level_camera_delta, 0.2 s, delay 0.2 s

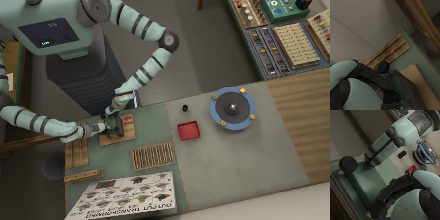R -367 964 281, -1 100 0, 91 1 42, 16, tips 7 25 103, 20 53 104, 5 54 104. L -318 965 371, 0 100 1, 91 -1 42, 16, tips 18 -24 104, 20 -55 105, 5 -51 104. Base. Camera 1097, -6 93 37, 100 7 0

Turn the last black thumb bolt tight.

R500500500500526498485t511524491i498489497m500487494 L499500501499527501484t494473489i498514495m500510496 B500500500
